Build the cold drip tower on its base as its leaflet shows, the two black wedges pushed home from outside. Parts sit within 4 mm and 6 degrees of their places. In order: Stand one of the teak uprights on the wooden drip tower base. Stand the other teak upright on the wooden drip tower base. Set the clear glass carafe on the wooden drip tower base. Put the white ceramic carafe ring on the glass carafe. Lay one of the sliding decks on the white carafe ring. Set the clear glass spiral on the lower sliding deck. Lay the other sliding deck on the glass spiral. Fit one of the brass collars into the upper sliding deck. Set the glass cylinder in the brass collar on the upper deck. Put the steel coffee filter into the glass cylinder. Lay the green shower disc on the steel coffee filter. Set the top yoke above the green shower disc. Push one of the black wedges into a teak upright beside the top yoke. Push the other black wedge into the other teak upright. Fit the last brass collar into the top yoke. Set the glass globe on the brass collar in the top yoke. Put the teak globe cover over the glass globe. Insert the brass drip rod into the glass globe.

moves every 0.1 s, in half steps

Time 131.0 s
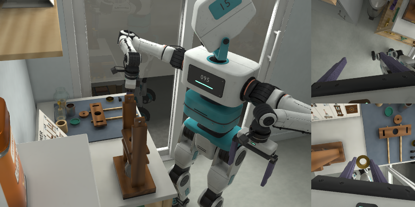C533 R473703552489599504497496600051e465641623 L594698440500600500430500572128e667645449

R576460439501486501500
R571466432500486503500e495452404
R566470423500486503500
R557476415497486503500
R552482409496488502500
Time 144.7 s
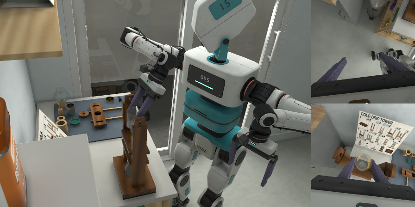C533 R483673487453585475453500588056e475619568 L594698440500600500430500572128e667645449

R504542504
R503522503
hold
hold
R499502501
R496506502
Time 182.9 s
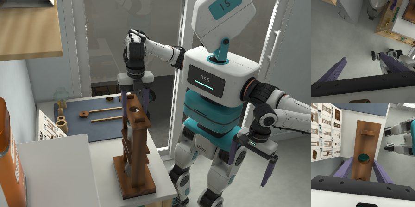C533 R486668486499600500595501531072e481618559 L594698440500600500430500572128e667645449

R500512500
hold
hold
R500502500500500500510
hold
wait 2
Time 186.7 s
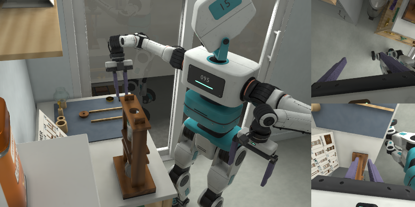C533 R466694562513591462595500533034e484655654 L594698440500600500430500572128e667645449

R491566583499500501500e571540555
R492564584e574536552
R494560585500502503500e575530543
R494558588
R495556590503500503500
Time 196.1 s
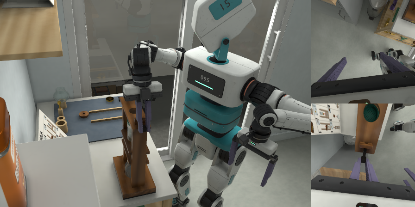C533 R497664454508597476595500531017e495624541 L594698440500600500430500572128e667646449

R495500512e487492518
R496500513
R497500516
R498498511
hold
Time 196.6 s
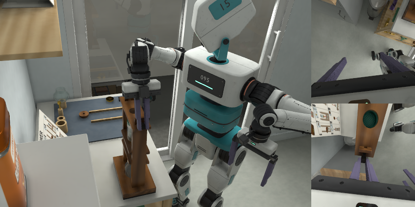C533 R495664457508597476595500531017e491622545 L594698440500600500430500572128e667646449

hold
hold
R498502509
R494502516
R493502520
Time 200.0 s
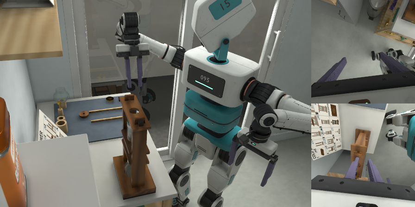C533 R484651512510594468595501531034e467623598 L594698440500600500430500572128e667646449

R469546595
R468554590501498501500e498548595
R468560584e507546592
R468566581501498501500
R469570580502500504500
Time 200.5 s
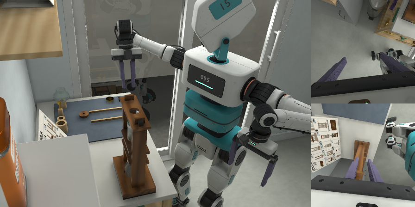C533 R475668538509594467595502532034e467637625 L594698440500600500430500572128e667645449

R470572578502500504500
R470572575
R470572575503498503500
R470572575503500505500
R470570575502500504500
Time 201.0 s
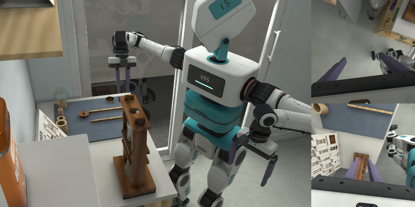C533 R467688559505595468595505532034e478651647 L594698440500600500430500572128e667645449

R470570578
R473570581503500503500e563530556
R475566582504500504500e562526550
R476564583506500505500e562522545
R478562588507500504500e559520536
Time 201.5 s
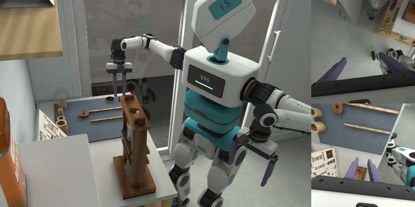C533 R460707582503596471594507533034e495658663 L594698440500600500430500572128e667646449

R481562590509500502500
R483558592509502502500
R486556594510502501500
R487554596511502502500
R489554597513502504500e545506516
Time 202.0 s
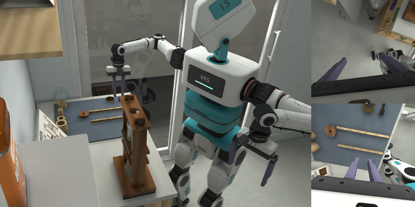C533 R456723608501598479594506532034e511661670 L594698440500600500430500572128e667646449

R491550600514502502500e543506515
R493546601514502502500e535500509
R493546601516502501500e532496510
R494546602516502501500e526494507
R496546601516502501500e520498505
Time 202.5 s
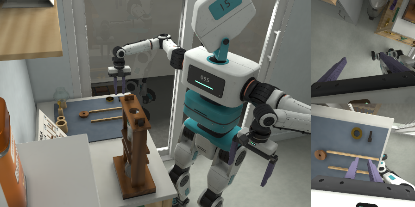C533 R454736636501600492595502531034e520661673 L594698440500600500430500572128e667646449

R495548592514502502500
R495552578511502502500
R496548550507500501500
R498540523504500501500
R499524507
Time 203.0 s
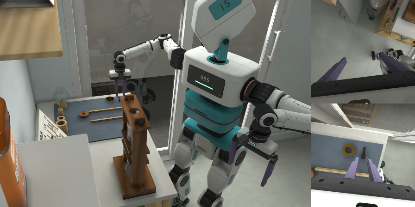C533 R453749651500600499595500531034e522661674 L594698440500600500430500572128e667646449

hold
hold
hold
R500512500
R500526500
R499534499501500499500e491508498
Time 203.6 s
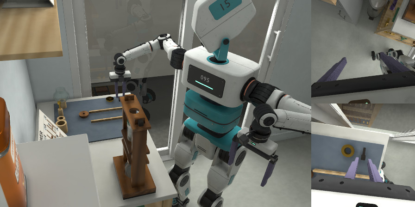C533 R453752651500600500595500531034e521661673 L594698440500600500430500572128e667646449

R499536499e490512496
R500530500
R499524501
R500514500
hold
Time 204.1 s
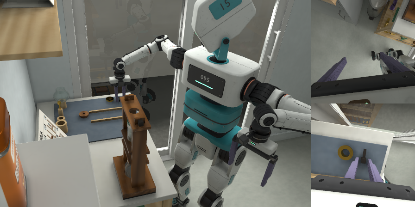C533 R453759651500600500595500531034e518663673 L594698440500600500430500572128e667645449

hold
hold
R500500500500500500466
hold
hold
hold
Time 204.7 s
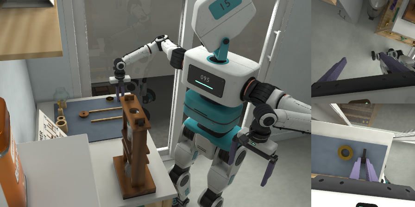C533 R453759651500600500595500531018e519663673 L594698440500600500430500572128e667645449

hold
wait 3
R500478500
R498454496500502500500
R499438477500508500500
R496434456500518500500e496498499
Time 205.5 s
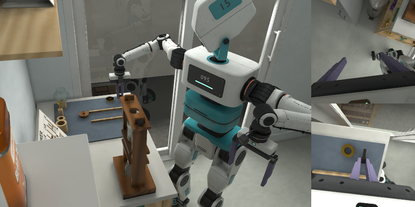C533 R453750649500600500596500528017e520661673 L594698440500600500430500572128e667645449

R493442432499528499500
R489452413499534499500
R489458407500536497500
R491460408499538499500
R491460408499538499500e448502480
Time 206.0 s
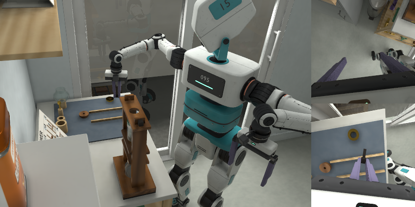C533 R450738629500600500600500501017e510660670 L594698440500600500430500572128e667645449

R491460408499538499500
R489460410499538499500
R491460411499538499500
R491460411500538500500
R491460408500538500500
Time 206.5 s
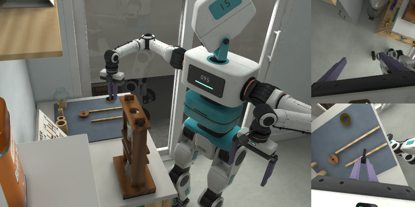C533 R447725602501600500592499462017e493658661 L594698440500600500430500572128e667645449

R491460411499538499500
R494458414499538499500
R498458415497538500500
R500456419497538500500
R506456425499538499500
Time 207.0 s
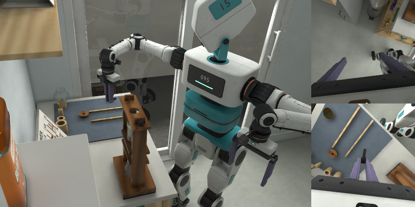C533 R446714578501600498573499431017e478653647 L594698440500600500430500572128e667645449

R509454427500536500500
R513454434500536500500
R518454438497538500500e476476457
R522454445497538500500e481470459
R527452449499538499500
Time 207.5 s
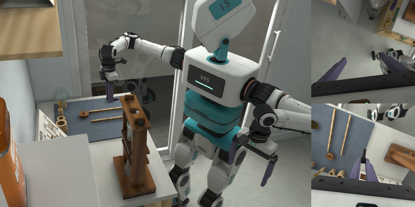C533 R450701560500600498544498410017e469647633 L594698440500600500430500572128e667646449

R528452453500538500500
R530452454500538500500
R531454456497538500500
R532454459497538500500
R529456462499536499500
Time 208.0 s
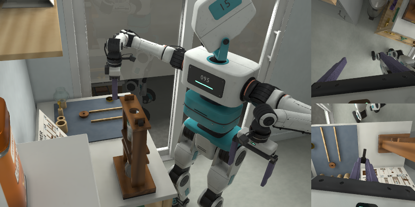C533 R458689549498600497512497401017e466640622 L594698440500600500430500572128e667645449

R528458463499536499500
R526460465500538500500
R524462467500538500500
R521464470500538500500
R521466473499538499500e504470471
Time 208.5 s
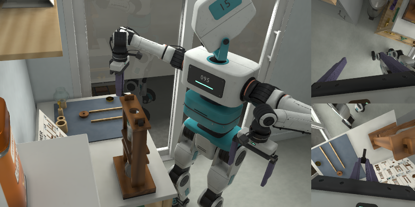C533 R466677538497600498473497404017e465632611 L594698440500600500430500572128e667645449

R518470476499536499500e506470476
R516472479499536499500
R514474481499538499500
R513476485501538499500
R511478488501536499500e509476484
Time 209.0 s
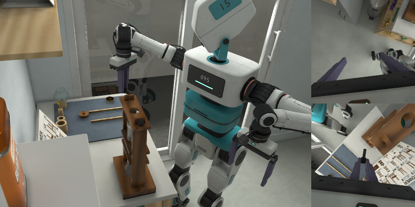C533 R470670533498600498444497417017e466625605 L594698440500600500430500572128e667645449

R509482490499536499500e514468494
R508484491499538499500e515466498
R507484493501538499500e517464496
R507484493501536499500e518464495
R507484493500536500500e521464497
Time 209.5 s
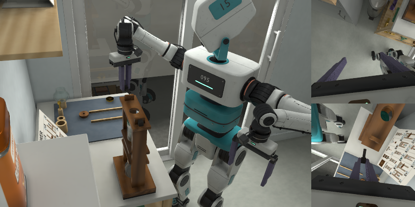C533 R472665530499600500418499443017e470616603 L594698440500600500430500572128e667645449

R506488490499536499500e522464496
R508492485500532497500e522466490
R506502478501522499500
R504512474500514500500
R503510481
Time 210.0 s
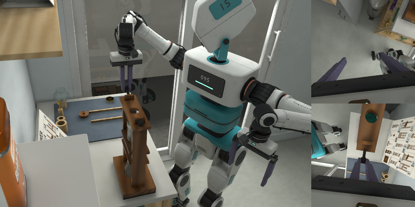C533 R474664525500600500405500469017e475609599 L594698440500600500430500572128e667646449

hold
hold
hold
R500502494
R500502492
